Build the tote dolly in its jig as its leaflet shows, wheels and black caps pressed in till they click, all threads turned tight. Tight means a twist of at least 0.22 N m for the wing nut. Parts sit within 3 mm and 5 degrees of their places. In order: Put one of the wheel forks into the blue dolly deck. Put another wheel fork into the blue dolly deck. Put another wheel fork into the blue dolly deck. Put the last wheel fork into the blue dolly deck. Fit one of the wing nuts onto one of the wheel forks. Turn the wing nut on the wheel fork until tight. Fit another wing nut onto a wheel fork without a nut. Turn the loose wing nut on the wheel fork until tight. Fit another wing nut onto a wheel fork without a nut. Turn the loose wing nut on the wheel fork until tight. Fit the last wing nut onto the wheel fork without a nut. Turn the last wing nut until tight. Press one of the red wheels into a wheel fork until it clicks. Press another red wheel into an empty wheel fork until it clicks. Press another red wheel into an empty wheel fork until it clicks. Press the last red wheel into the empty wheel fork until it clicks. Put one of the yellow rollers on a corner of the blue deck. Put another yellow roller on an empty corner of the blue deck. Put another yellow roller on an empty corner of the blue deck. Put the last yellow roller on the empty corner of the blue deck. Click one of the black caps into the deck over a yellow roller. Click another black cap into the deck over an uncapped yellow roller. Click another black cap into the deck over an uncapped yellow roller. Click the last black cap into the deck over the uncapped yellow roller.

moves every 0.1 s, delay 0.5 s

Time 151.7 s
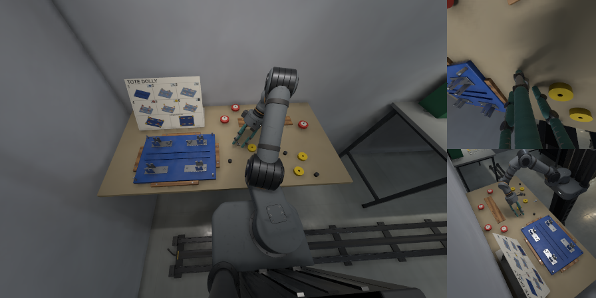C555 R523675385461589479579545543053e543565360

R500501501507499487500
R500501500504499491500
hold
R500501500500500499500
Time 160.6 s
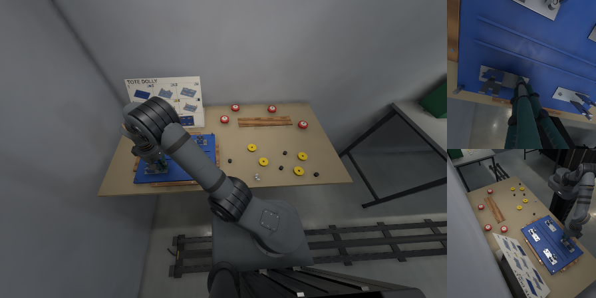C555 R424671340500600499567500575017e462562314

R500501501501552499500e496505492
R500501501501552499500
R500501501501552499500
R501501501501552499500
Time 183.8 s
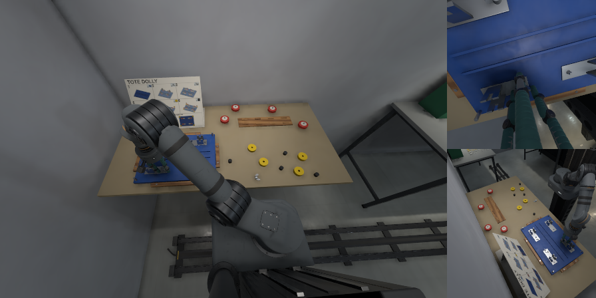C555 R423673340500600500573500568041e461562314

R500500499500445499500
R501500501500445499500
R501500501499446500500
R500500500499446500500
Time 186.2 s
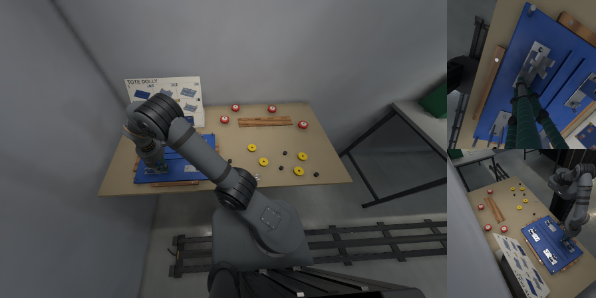C555 R424673340500600499413500550017e463562318

R500500501501551499500
R500500500501552499500
R500500500501552499500
R500500500501551500500
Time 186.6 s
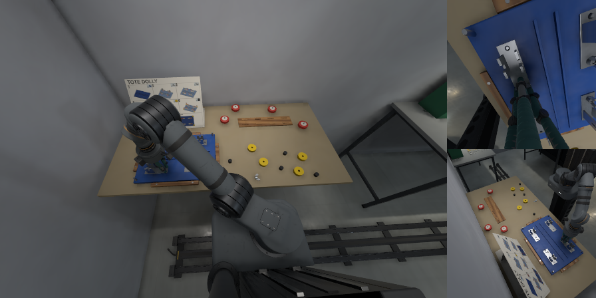C555 R424673340500600500475500597017e462562316

R501500500501551500500
R501500500500552500500
R501500500500552500500
R501500500500552500500
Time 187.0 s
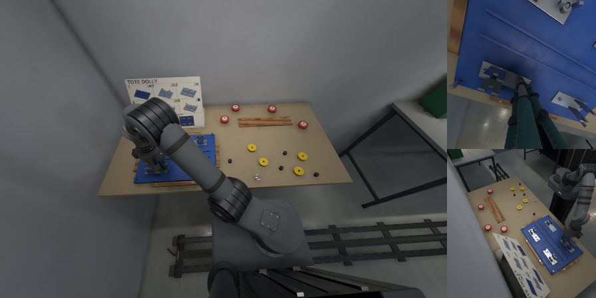C555 R423673340500600500550500586017e461562313

R501500500500552500500
R501500500500552500500
R501500500501552500500
R500500500501552500500
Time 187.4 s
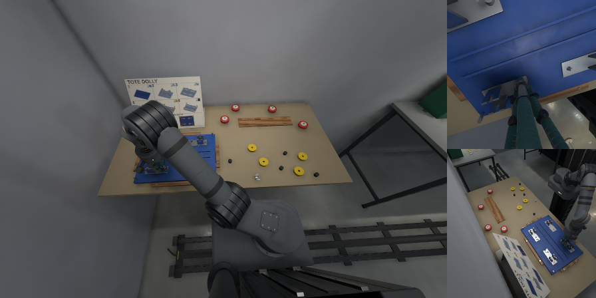C555 R423673340500600501596500526017e461563312

R500500500501552501500
R500500500501551501500
R500500500501546500500e500504492
R500500500501540500500
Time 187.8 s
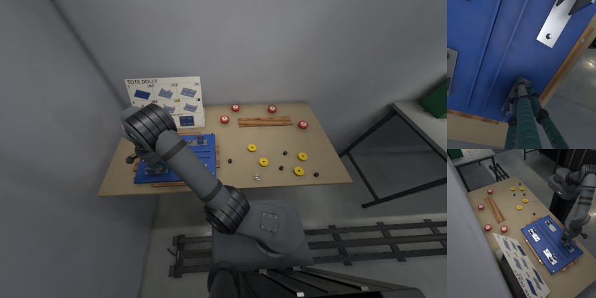C555 R423673340501600500587499451017e460564311

R500500500501531500500
R500500500501521500500
R500500499501511501500
R500500499501505501500
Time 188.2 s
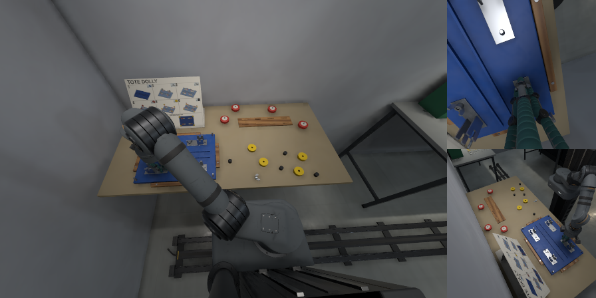C555 R423673340501600500528500404017e459566309

hold
hold
R500500499501502500512
hold
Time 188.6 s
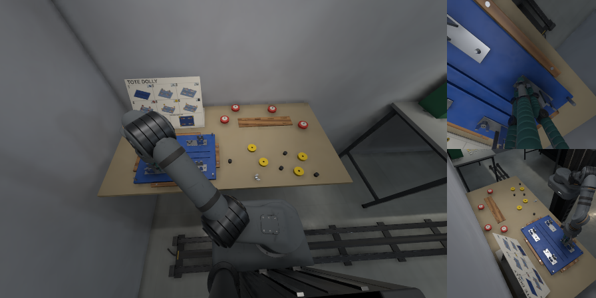C555 R423673341501600500491500400017e459567308

hold
R499499500500501501500
hold
R500500501
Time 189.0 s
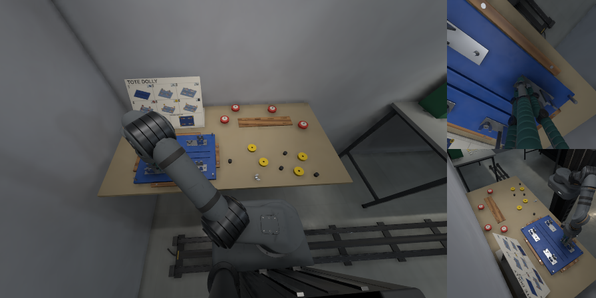C555 R423673341501600500490500400018e459567308

hold
hold
R500486500
R502472500
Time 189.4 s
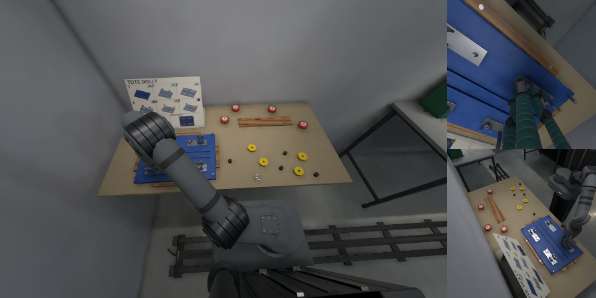C555 R423673340500600500488500401029e460567308

R510462499500497500500
R520461498500493499524
R534471497499488499500
R547484496499484499500
R553493496499482499500
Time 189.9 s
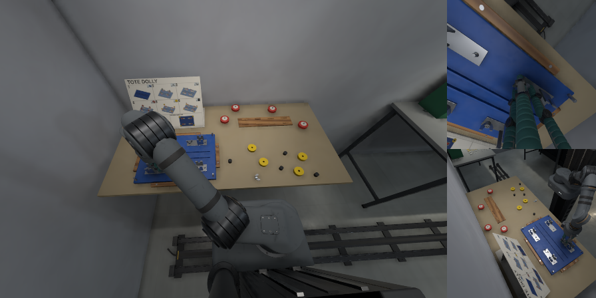C555 R423669340500600501488501401029e462563306

R554497495499481499500
R554499495499481499500
R555500496499481499500
R555500495499481499500
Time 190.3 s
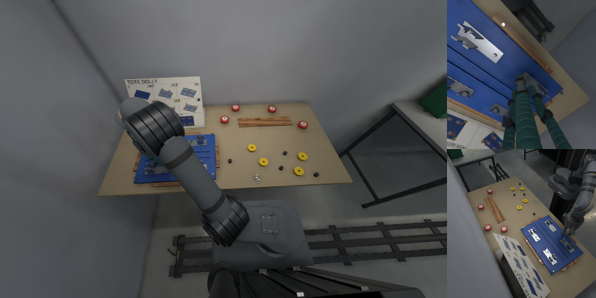C555 R437654339500600501505501400045e473552302

R555500495499481499500
R554500495499482499500
R554500495499482498500
R555500496499481498500
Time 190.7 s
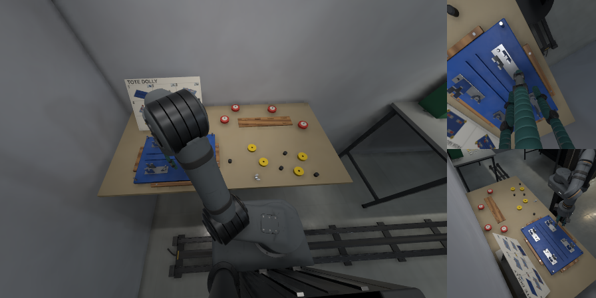C555 R458653338499600501530501404053e487544298

R555500496499481499500e516498492
R554500495499481499500e511500492
R554500494499481499500e511500496
R554503495499482498500e511502502
